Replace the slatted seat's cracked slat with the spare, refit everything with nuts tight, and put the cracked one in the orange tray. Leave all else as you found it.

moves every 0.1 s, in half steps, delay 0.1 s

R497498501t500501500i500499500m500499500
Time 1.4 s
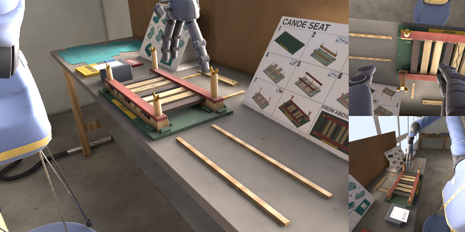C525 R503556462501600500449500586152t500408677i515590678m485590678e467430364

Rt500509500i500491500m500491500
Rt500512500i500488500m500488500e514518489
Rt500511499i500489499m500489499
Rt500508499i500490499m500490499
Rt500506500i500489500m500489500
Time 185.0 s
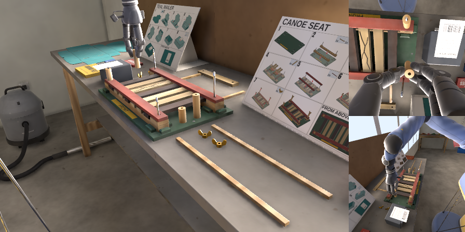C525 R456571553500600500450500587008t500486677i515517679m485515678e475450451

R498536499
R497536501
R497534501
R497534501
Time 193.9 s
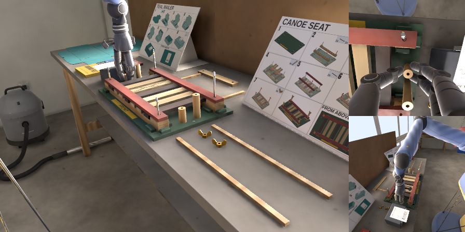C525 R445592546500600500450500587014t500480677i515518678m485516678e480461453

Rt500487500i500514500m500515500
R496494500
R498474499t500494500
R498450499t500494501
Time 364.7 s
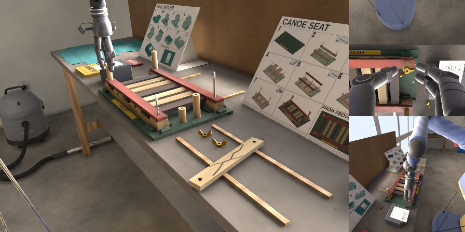C525 R430575536500600500440500580043t500466677i515531678m485532678e477449446

R498498499500400500500
R497498501500398500500e481470505
R497498501500398500500
R498498499500398500500e480470502
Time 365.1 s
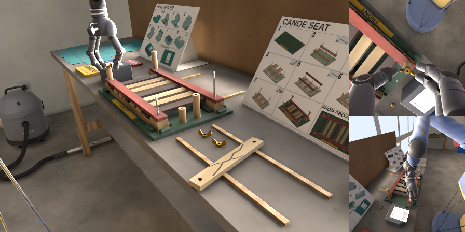C525 R430575536500600500402500519043t500466677i515532678m485532678e473442447

R497498501501396503500
R497498501501398503500e478470501
R497498501500398500500
R496498498501398498500
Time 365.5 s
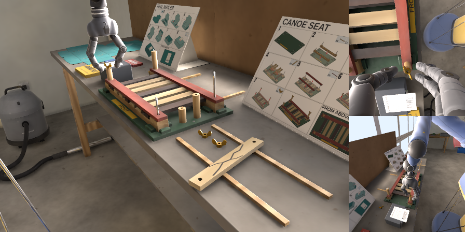C525 R430575536500600500410499456043t500466677i515532678m485532678e470437447

R496496500502398501500e475470502
R498498499502400501500
R500498500500396500500
R497498501500398500500e470472509
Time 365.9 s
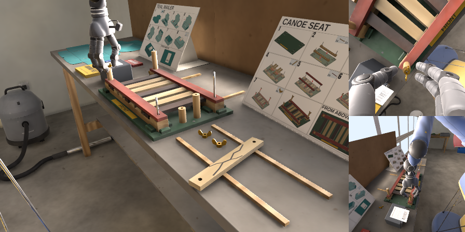C525 R430575535500600500463500407043t500466677i515532678m485532678e464430448

R497496501502400501500
R497498501501398503500e467472505
R498498499500398500500
R497498501500396500500
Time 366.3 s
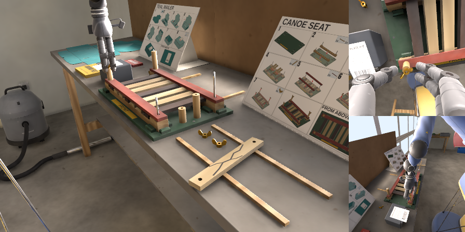C525 R430575535500600500535500406043t500466677i515532678m485532678e457424449

R497496501502396501500e466474509
R497498501501394503500
R497498501502392501500
R497498501500394500500e459476515
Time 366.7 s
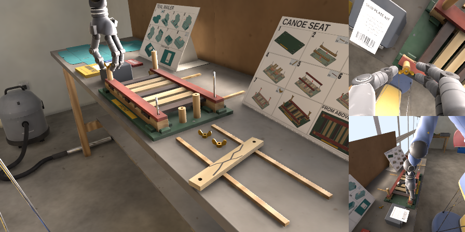C525 R430575536500600500594500465043t500466677i515532678m485532678e447416452

R497498501500420500500
R497498501500462500500
R498498499
hold
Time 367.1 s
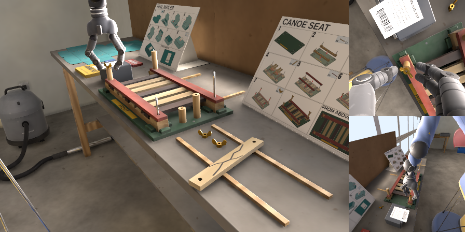C525 R430575536500600500600500501043t500466677i515532678m485532678e442414453

R498498499500500500500t500501500m500499500
R497498501500474500500t500505500i500495500m500495500
R497498501500434500500e471486511
R496498500500404500500t500505500m500495500
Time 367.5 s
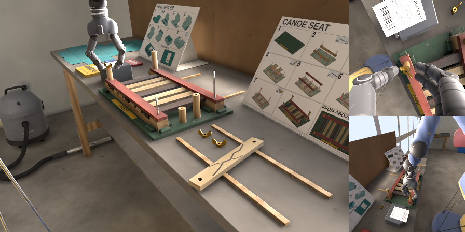C525 R430575536500600500598500522036t500470676i515528678m485529678e439412454

R496498500502396501500t500505500i500495500m500495500e453480517
R498498499501414503500t500505500m500495500
R500498500500452500500t500505500i500495500m500495500
Rt500505500i500495500m500495500
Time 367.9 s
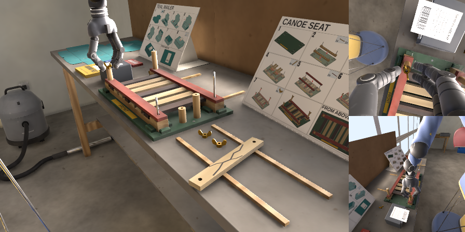C525 R430575535500600500571500571026t500475676i515524678m485524678e432409456

Rt500505500i500495500m500495500
Rt500505500i500495500m500495500
Rt500505500i500495500m500495500
Rt500499500i500495500m500495500
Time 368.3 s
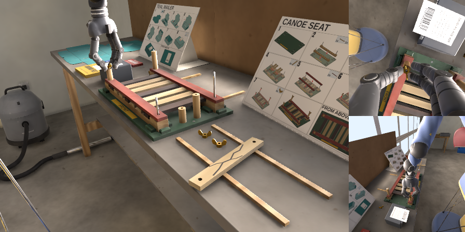C525 R430575536500600500569500572014t500481677i515517678m485517678e431408456

Ri500495500m500494500
Ri500495500m500494500
Ri500495500m500494500
Ri500495500m500499500
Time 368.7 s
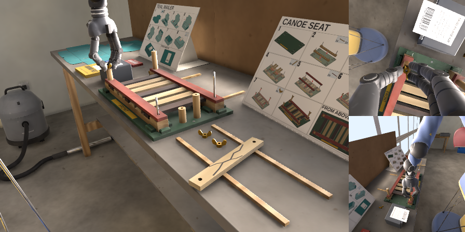C525 R430575536500600500569500572010t500479677i515512678m485512679e431408457

Ri500495500m500500499
R496498498500520500500t500506498i500497498m500493497
R496498498500560500500t500513495i500493496m500488495
R498498499500592500500t500514495i500492496m500486495
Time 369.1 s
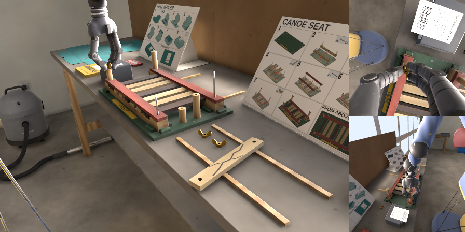C525 R430575536500600500576500565007t500481676i515508677m485512679e432409456

R497498501498604499500t500513495m500486495e546526489
R497496501498606499500t500515494i500491496m500485494
R497496501499608497500t500517493i500490496m500484493
R497498501499608497500e547530492
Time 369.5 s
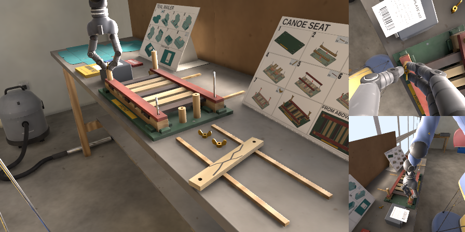C525 R430575535500600500599500486004t500482676i515507676m485510678e444415452

R497496501498606499500t500517492m500483492
R497498501500606500500i500490495e543530492
R499498502501608498500
R497496501499608497500
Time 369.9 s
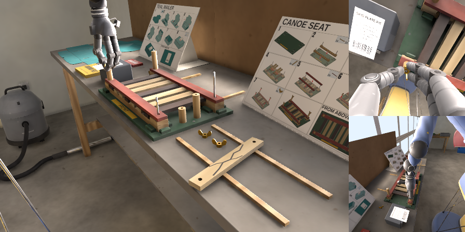C525 R430575535500600500569500427003t500482676i515506677m485510678e451419451

R497498503498606499500e537534494
R497498501498604499500
R497498501498602499500
R497498501498604499500e535536495
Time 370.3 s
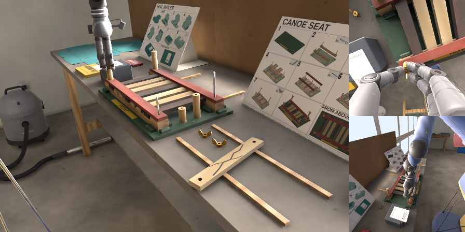C525 R430575535500600500500500400003t500482676i515507676m485510678e459426449

R499498502499602497500
R497498501499602497500
R497498501501602498500e532534496
R498498499500602500500
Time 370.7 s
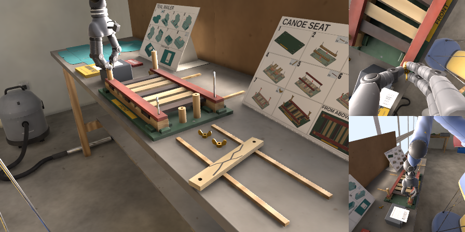C525 R430575536500600500432500427003t500483675i515506676m485510678e466433448

R498498499500602500500e524534500
R498498499498602499500
R497498501498600499500
R497498501498602499500t500517493i500491497m500482492e524534500
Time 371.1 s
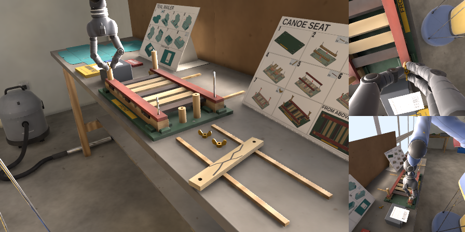C525 R430575535500600500400500491003t500483675i515507676m485510678e471439447

R499496502501602498500
R499496502499604497500
R498498499499604497500e520534498
R497498501501604498500
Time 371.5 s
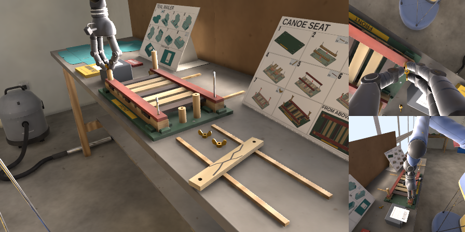C525 R430575535500600499420500560003t500483676i515507677m485511679e476447447

R497498501501600498500e516530498
R497498501498602499500
R499498502498602499500e514530502
R499498502501602498500
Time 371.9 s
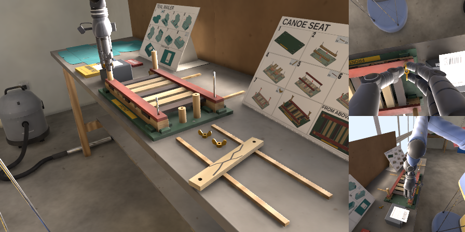C525 R430575535500600499481501598003t500483676i515507677m485510679e480453446

R497498501501602498500e513526499
R497498501498598499500
R497498501498566499500
hold
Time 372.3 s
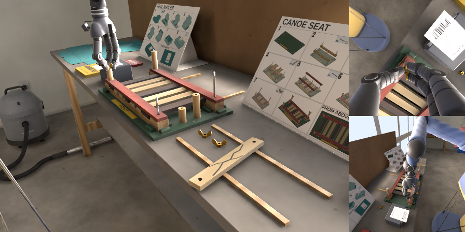C525 R430575535499600500552501585003t500482676i515506677m485510679e483460446

hold
Rt500515493i500493497m500483492
Rt500513494i500494497m500485493
Rt500505498i500498499m500494498
Rt500499500i500501500m500501500
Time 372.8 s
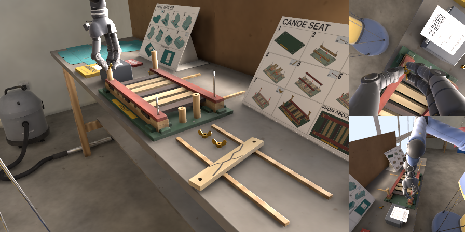C525 R430575535500600500553500585003t500482676i515506677m485510679e483460446

Rt500498500i500502500m500502500
Rt500497500i500503500m500503500
Rt500497500i500504500m500504500
R497498501500496500500t500489500i500516501m500515499
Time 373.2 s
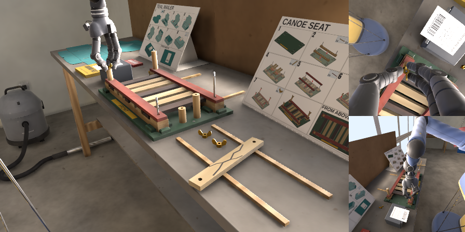C525 R430575535500600500553500585010t500479676i515509677m485513679e483460446

R497498501500464500500t500485500i500522501m500519499
R497498501500428500500t500489500e491480501
R496498500500406500500t500497500
R498496499500400500500m500503500
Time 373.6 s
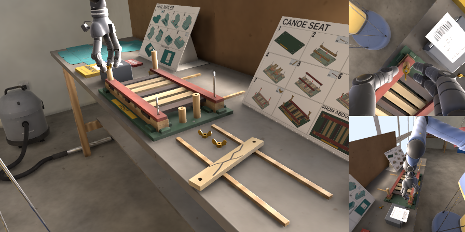C525 R430575536500600499522501598042t500465676i515529678m485531678e481456447

R498498499502400501500e488474497
R500498500502400501500
R497498501502400501500
R497498501500398500500e483474504
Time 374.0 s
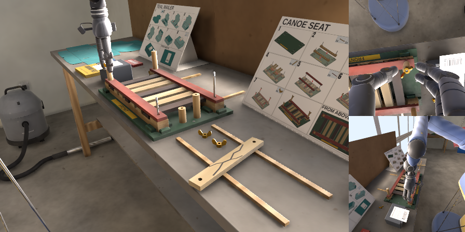C525 R430575535500600500460500592043t500466676i515532678m485532678e479451446

R497498501500396500500
R496496500500396500500e477466503
R497498501500396500500
R497498501500396500500e480468502
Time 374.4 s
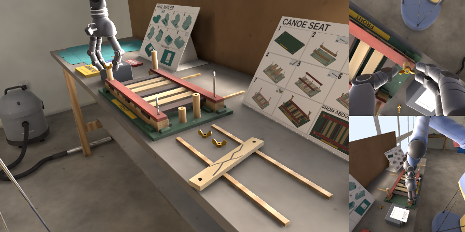C525 R430575536500600500405500532043t500466676i515532678m485532678e474443447

R497498501502396501500
R498498499502396501500e478468501
R498498499500400500500
R497496501500434500500
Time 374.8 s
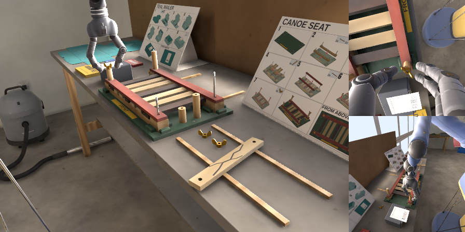C525 R430575535500600500409500458043t500466676i515532678m485532678e469436448

R497498503500474500500
hold
R498498499
hold
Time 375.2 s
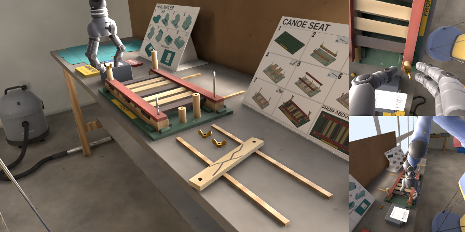C525 R430575536500600500419500441043t500466676i515532678m485532678e468435448

R496498498500500500500
R497500501500480500500t500505500i500495500m500495500
R497498501500442500500e483482504
R497498501500410500500t500505500m500495500
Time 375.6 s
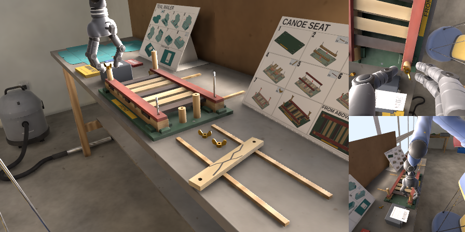C525 R430575535500600500422500437041t500468676i515531678m485531678e468435448

R496496500500396500500t500505500i500495500m500495500e471468507
R497498501502408501500t500505500m500495500
R497498501502446501500t500505500i500496500m500495500
R500498500500480500500t500505500i500496500m500495500
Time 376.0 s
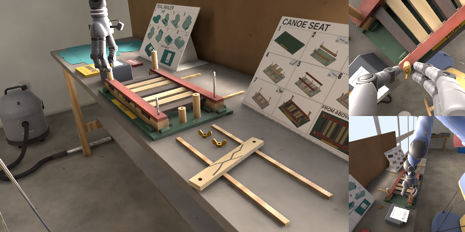C525 R430575536500600500478500402028t500474676i515525678m485525678e462429449

Rt500504500i500496500m500495500
Rt500504500i500496500m500495500
Rt500504500i500496500m500495500
Rt500504500i500496500m500495500
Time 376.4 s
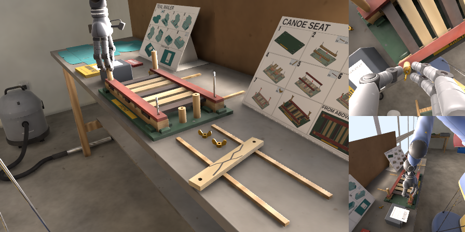C525 R430575535500600500487500401017t500480676i515520678m485519678e462428449

Rt500504500i500496500m500495500
Rt500504500i500495500m500495500
Rt500499500i500501500m500495500
Ri500501500m500495500
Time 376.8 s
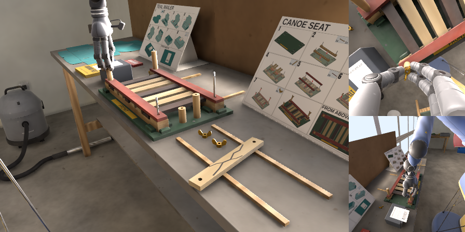C525 R430575536500600500486500401009t500483677i515517678m485513678e462428449

Rt500502499i500498499m500499499
R497500501500514500500t500510496i500492497m500495497
R497500501500550500500t500515494i500489496m500492496e513518499
R497498501500586500500
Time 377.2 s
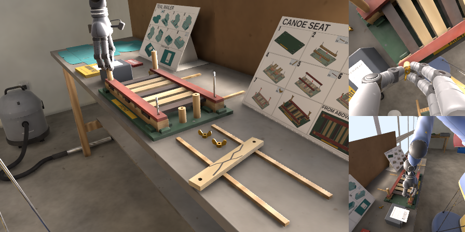C525 R430575536500600500479500402006t500484676i515515677m485510677e463430448

R498498499498600499500t500514494i500491497m500490496e529534497
R496498500498604499500t500516493i500489496m500488495
R496498500499604497500t500518492i500488495m500486494e527534498
R496498500499604497500
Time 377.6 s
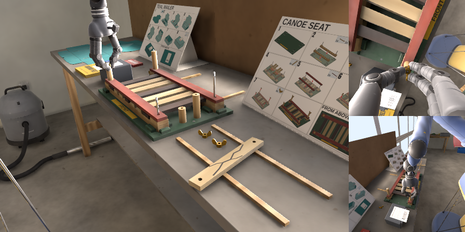C525 R430575536500600500420500440004t500486676i515513677m485511677e469436447

R497498501498606499500e524534500
R497498501500604500500
R497498503498604499500
R497498503498604499500e522536501
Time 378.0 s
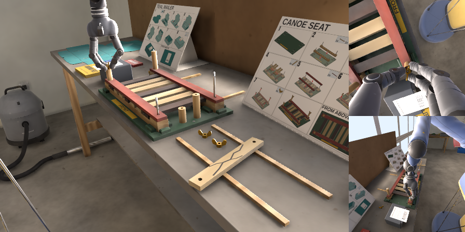C525 R430575535500600500401500512003t500486676i515513677m485511677e474444447

R497498503498604499500
R497498503499604497500e520532500
R497498503499604497500
R497498503500602500500e517532501
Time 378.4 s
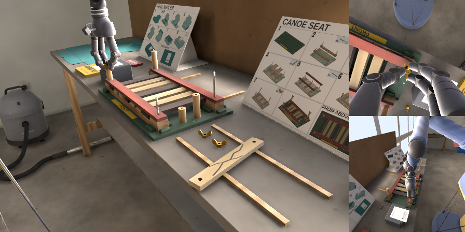C525 R430575535500600500435500576003t500486676i515513677m485510677e478450447

R497498503500600500500
R498498504500600500500
R498498504498602499500e514532502
R498498504499602497500
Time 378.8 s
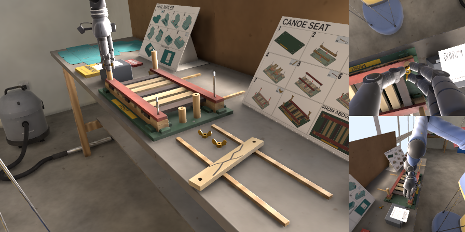C525 R430575535500600500502500600003t500486676i515513677m485510677e482457446

R497498503499594497500e510524502
R497498503500560500500
R499498502500524500500
hold
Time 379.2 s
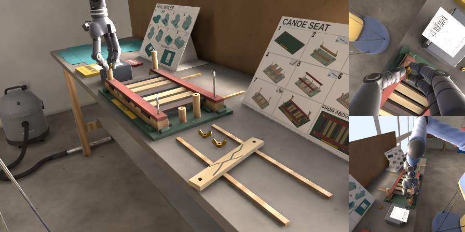C525 R430575535500600500553500585003t500486676i515513677m485510677e483460446

hold
Rt500513494i500491497m500489495
Rt500505498i500497499m500496499
Rt500499500i500501500m500501500
Rt500498500i500502500m500502500
R497500501t500497500i500503500m500504500
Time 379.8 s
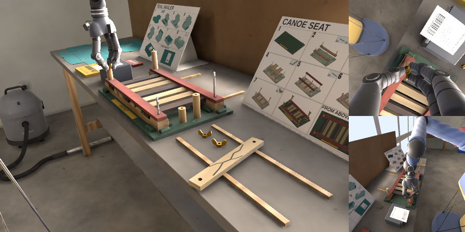C525 R430575535500600500554500584007t500483676i515514677m485511678e483460446

R497500501500492500500t500497500i500505500m500505500
R497500501500460500500t500488499i500513500m500515500
R497498501500424500500t500482499i500515500m500518500e492480499
R496498500500404500500t500487500i500512501
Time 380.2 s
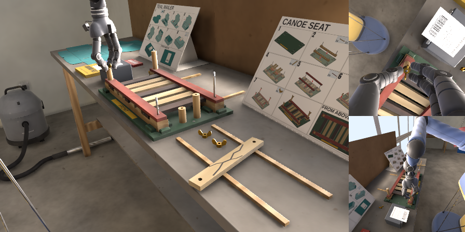C525 R430575535500600500537500593024t500475676i515523677m485521678e482458447

R496496500502400501500t500495501e487472499
R497498501502400501500
R500498500500400500500e488472497
R497498501500400500500t500501500
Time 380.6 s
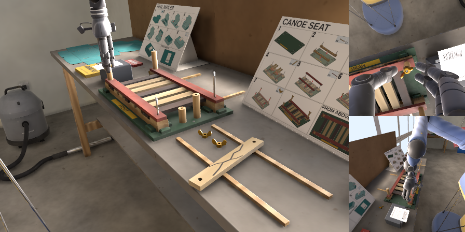C525 R430575535500600500466500594043t500466677i515531678m485532678e479452446

R497498501500398500500e482470501
R497498501500396500500
R497498501500396500500e482470501
R497496501502396501500
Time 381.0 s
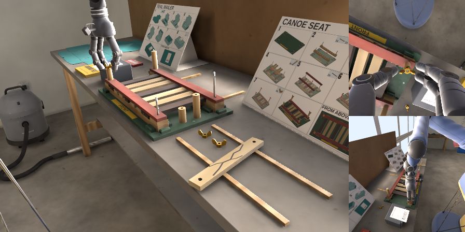C525 R430575535500600500412501547043t500466677i515531678m485532678e475445447

R498498499501396503500e480468500
R498498499500426500500
R497498501500466500500
hold
